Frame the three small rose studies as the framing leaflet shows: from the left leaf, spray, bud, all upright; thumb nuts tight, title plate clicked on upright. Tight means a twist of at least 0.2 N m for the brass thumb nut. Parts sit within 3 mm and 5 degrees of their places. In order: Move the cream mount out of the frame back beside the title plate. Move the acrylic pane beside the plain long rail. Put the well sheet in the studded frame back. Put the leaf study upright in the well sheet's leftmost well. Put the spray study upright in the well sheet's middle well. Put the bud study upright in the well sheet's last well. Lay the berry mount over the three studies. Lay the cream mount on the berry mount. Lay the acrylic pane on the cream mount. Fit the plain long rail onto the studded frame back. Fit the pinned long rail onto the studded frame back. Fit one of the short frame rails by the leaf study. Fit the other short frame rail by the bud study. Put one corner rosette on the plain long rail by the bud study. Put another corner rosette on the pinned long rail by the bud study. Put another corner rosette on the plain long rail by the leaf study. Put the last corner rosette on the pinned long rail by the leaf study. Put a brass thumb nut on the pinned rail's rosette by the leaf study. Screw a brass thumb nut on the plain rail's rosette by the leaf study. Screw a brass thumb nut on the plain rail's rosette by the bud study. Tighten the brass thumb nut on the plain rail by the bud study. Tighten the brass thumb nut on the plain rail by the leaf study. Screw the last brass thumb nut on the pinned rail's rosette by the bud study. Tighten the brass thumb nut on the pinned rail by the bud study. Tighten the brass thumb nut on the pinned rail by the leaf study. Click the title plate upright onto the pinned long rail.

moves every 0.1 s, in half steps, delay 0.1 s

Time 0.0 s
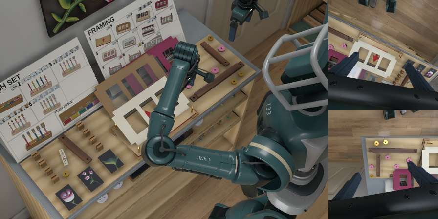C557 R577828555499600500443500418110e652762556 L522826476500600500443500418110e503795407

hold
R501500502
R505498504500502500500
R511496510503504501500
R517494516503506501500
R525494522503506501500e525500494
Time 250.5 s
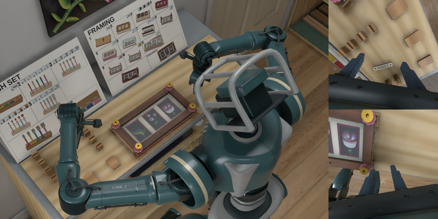C557 R543874521499600499527502596034e612833550 L428878455501600499506499400086e445817382

R510496525500408500500e517494499 L445540496499444501500
R508494524500406500500 L469556499500470503500
R511494524500406500500 L490562499501490501500
R511494524500408500500 L500542500
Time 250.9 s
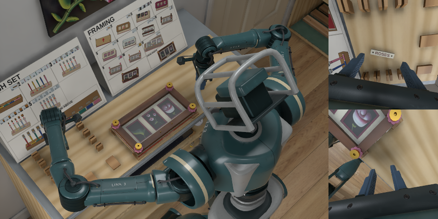C557 R545873526500600498460501591034e615832550 L417888454501600499541499409086e444821385

R510496525500408500500
R510496525500408500500
R508494524499406501500
R508494524499406501500
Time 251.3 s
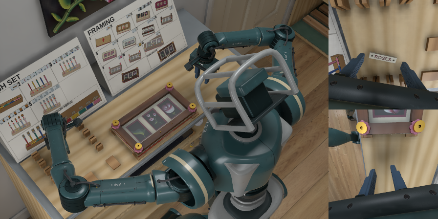C557 R547872531500600498411501545034e619832549 L418891454501600499540499409086e444822385

R510496525500408500500
R511496524501408501500
R510494525501408501500e518490498
R510494525500408500500
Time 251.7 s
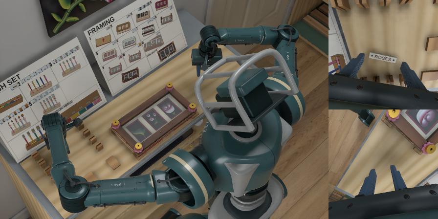C557 R549871537499600499402499478034e622830549 L418891454501600499540499408086e444821385

R507496522500412500500
R505498515500444500500
R503498506
hold
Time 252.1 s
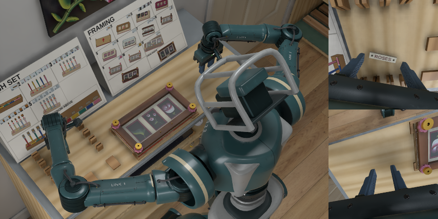C557 R550870541500600499425499434034e624830548 L418891454501600499540499408086e444821385

hold
L497520500
L496536499500500503500
L497536497
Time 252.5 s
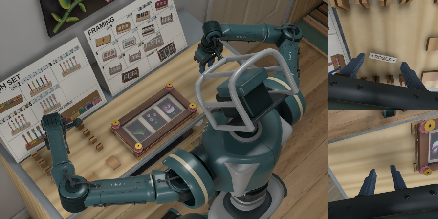C557 R551870541500600499425499434034e624830548 L417894454501600499540499408086e444823386

L500522500
hold
L500502500
L500500497500500500473
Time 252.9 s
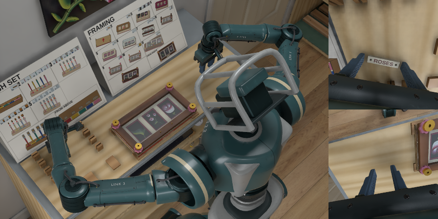C557 R550870541500600499425499434034e624830548 L417898454500600500540500408086e444824386

hold
L500500500
hold
hold
